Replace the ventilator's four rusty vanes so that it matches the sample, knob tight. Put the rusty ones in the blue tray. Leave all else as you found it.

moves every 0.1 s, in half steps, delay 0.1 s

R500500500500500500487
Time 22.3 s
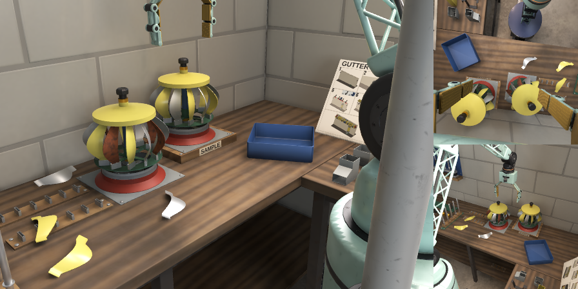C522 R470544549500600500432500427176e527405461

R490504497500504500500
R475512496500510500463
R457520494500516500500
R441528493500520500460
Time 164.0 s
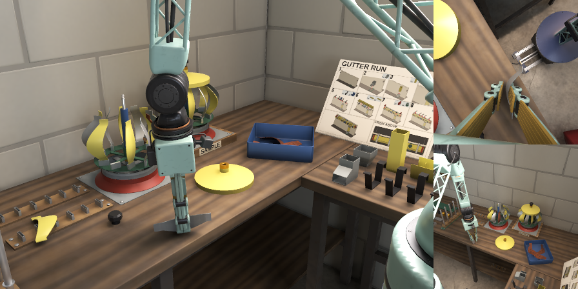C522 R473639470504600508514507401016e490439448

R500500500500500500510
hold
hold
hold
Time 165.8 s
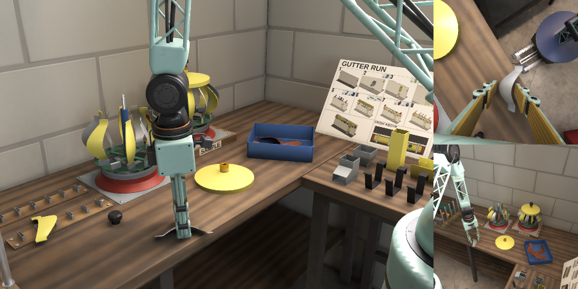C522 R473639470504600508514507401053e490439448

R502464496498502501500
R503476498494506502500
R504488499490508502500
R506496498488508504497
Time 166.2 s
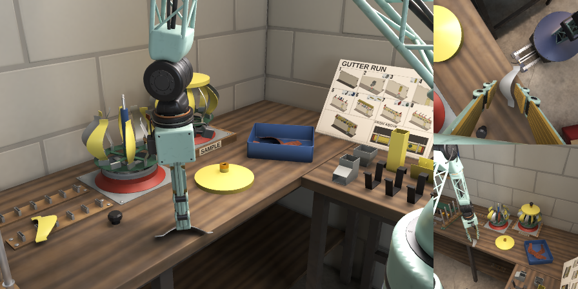C522 R473632469503600505511505401053e494434446

R507500500488510504500
R507498500488512504500
R507496500486512505500
R507496500485512506500
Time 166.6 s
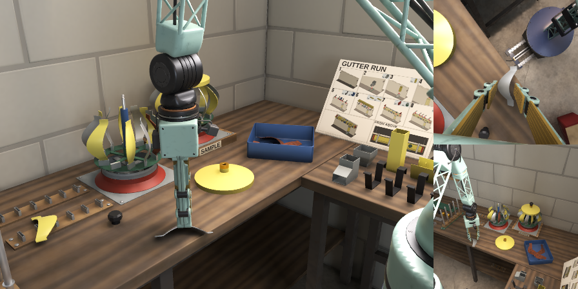C522 R474632469501600497504497400050e498434450

R509496499481516508500
R512496499480520509495
R514494500475522510500
R515492497471524511500
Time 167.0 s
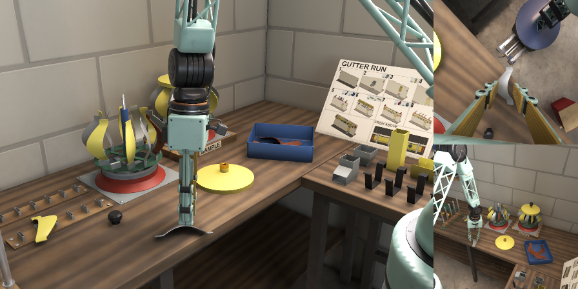C522 R476631469494599485492485402045e504434457

R514494500469526512500
R516494499469526512495
R516494499469526512500
R516494499470526513500
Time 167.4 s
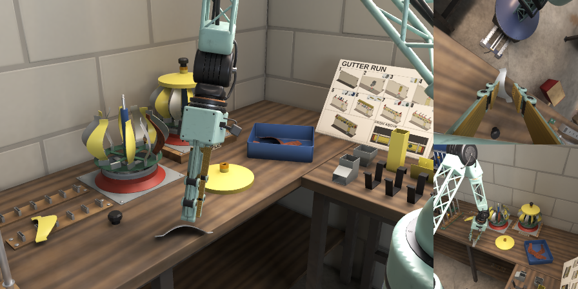C522 R479629468483593468477464410040e513437469

R516498499470526513500
R516498499469526512495
R516498499469524512500
R518498497469524512500
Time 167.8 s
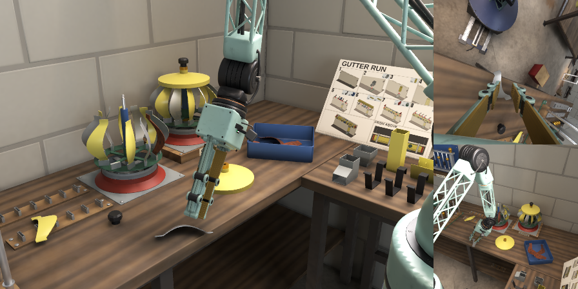C522 R482629468468583454465445424035e523442482

R516498499471526511500
R516498499471526511495
R516500499472526512500
R516502499470526513500
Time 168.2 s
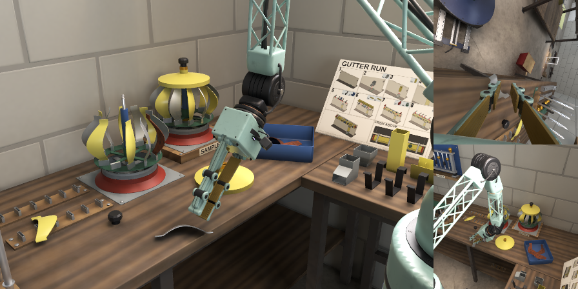C522 R486628468453570446458428444030e532451495

R516502499469526512500
R516502499471524511495
R516502499472524512500
R516502499472526512500
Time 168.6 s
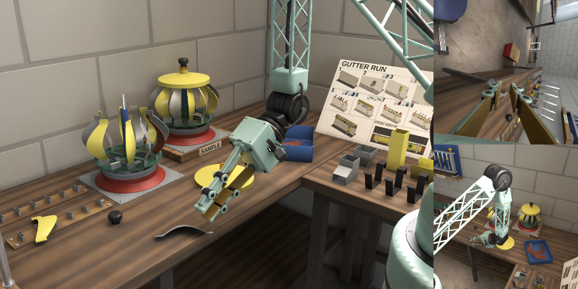C522 R489628467437554444456416468025e542463508

R517504500471526511500
R516504499469526512497
R514506500470526513500
R516506499472526512500
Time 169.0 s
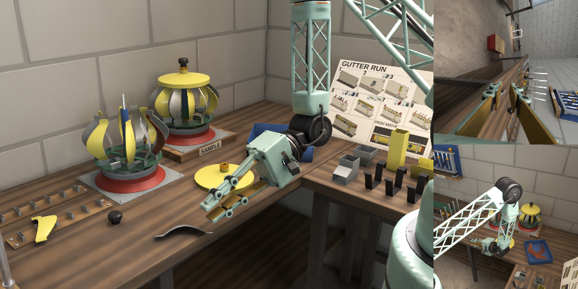C522 R492629467423537448459409495022e553478520

R516506499472526512500
R517506500472524512496
R517508500471524511500
R514510500471526511500
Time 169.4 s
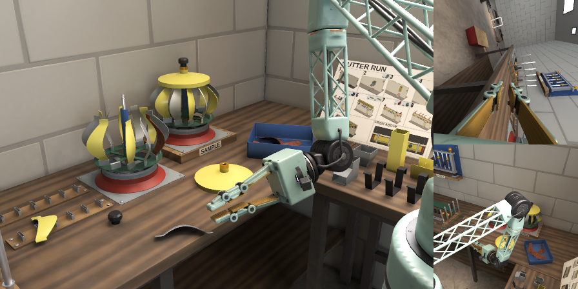C522 R495630467413523456467407517018e564495529

R514524500474526511500
R514540500475524510500
R509550499478520511500
R500552497481516508500
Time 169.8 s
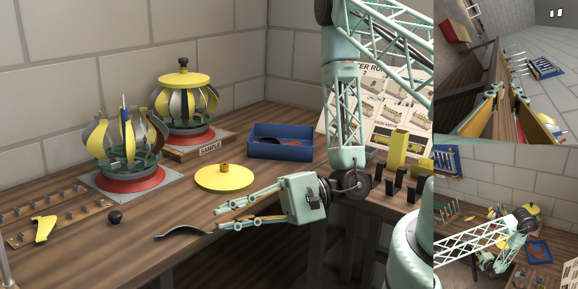C522 R499636467405507471480411542018e574517536

R489542495489510505500
R481526494
R474510494499502498500
R475504493
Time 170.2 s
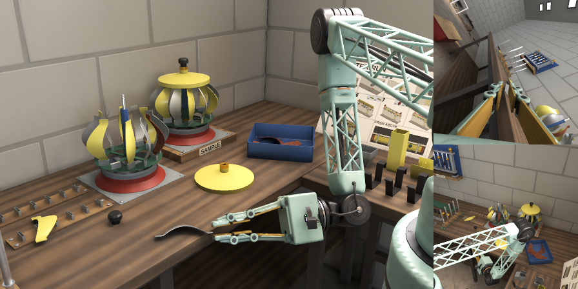C522 R496644466403501476487414549018e574536539

R484500494
hold
hold
hold
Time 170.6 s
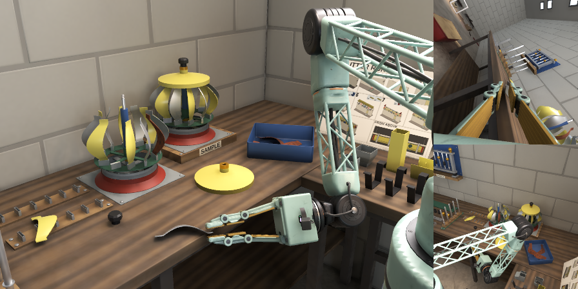C522 R493644465403502477486414549018e568536538

R500500500500500500481
hold
hold
hold
hold
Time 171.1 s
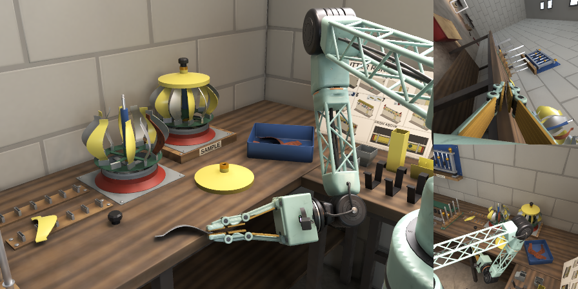C522 R493644465403503476486414549002e568536538

hold
hold
hold
R498482501
R495464506503498500500
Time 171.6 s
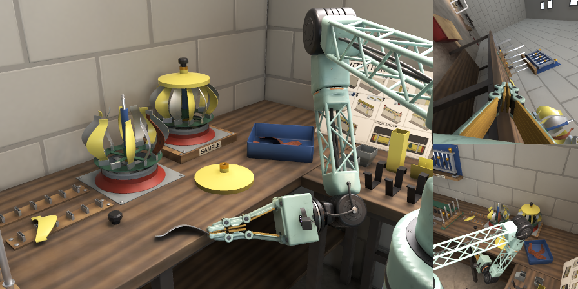C522 R493644465403503476486414549000e569536538

R479446515510490500500
R462440526519480499500
R451440534524474500500
R445442541527474500500
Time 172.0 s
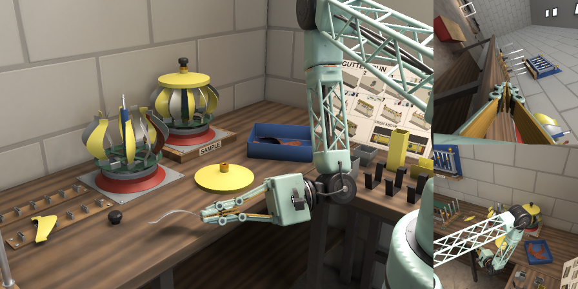C522 R488633469406506468481410539000e563520535

R443446540529476499500
R444450539529476499500
R446452538529476499500
R446452538526476499500
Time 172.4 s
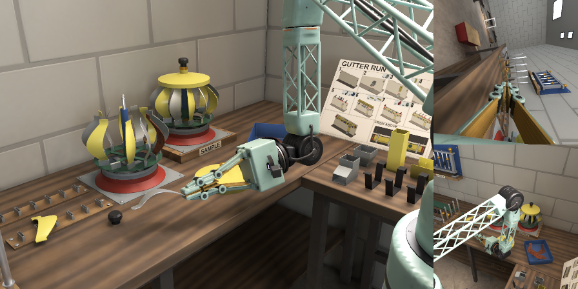C522 R478623476413514453475405519000e549493525

R446450538527476500500
R448452537529476499500
R448456534529476499500
R450456533527478500500
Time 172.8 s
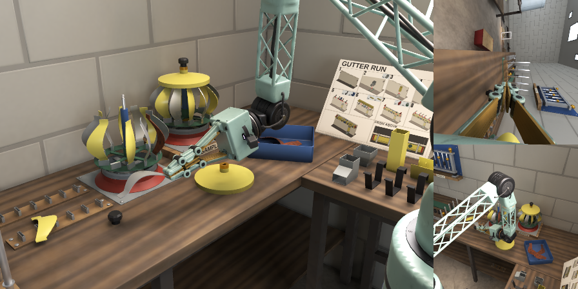C522 R466611486426527439472404491000e539475514

R451458532527476500500
R453458531527476500500
R454460528529476499500
R455462527529476499500
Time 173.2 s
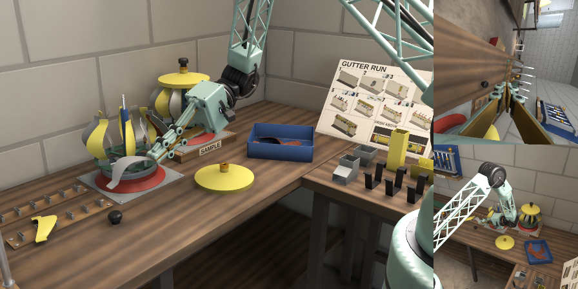C522 R456603492438541433475409467000e531463504

R457464525529476499500
R458466524529474499500
R459466522529474499500
R459468519529474499500
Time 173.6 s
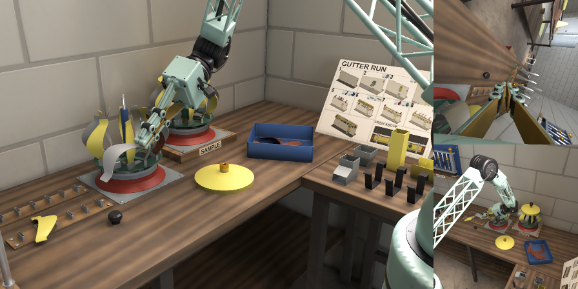C522 R447595498452556432483418445000e524455494

R462472519529476499500
R464472518527476500500
R466474514529474499500
R468476513528474498500
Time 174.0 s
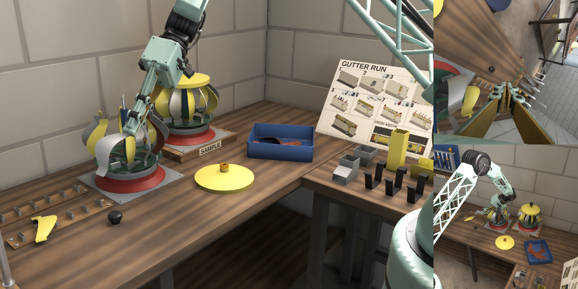C522 R439589502465569437495431428000e517449486

R468476510528474498500
R470478509529474499500
R470480506529472499500
R473482507530472498500
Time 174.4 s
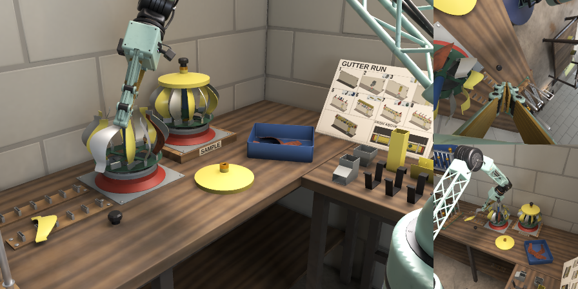C522 R433584504478581446510447416000e511445477

R475482506529474497500
R475482503530474498500
R475486503529474499500
R477486502529474499500
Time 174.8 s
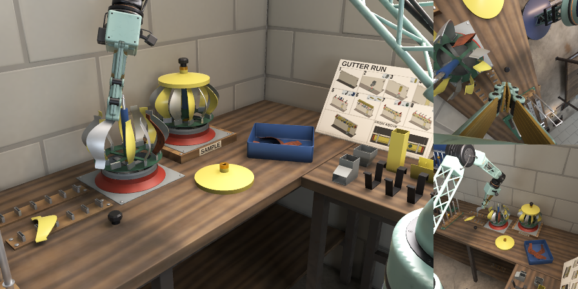C522 R427580505489591461526465410000e506440467

R478486501530472498500
R480486499530472498500
R480488499530474498500
R480488499529474497500
